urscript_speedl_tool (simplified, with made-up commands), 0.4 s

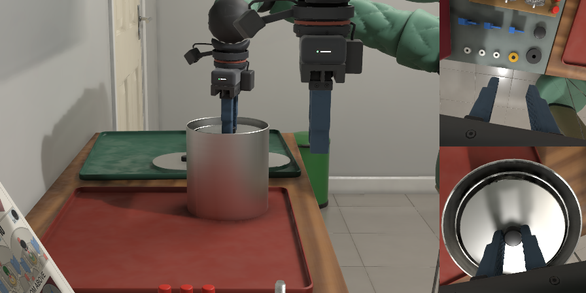R 18 305 1411, -1 100 7, 27 -6 96, 23. L 114 193 827, 0 100 0, 9 0 100, 38. Base. Camera 479, 0 24 97, 100 0 0

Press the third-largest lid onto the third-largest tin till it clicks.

right: speedl(in_tool([0.000, 0.005, 0.008, 0.00, 0.00, 0.00]), a=5)
right: rq_move(254)
left: speedl(in_tool([0.000, 0.000, 0.000, 0.00, 0.00, 0.00]), a=5)
left: rq_move(167)
set_base([0.000, 0.000, 0.000])
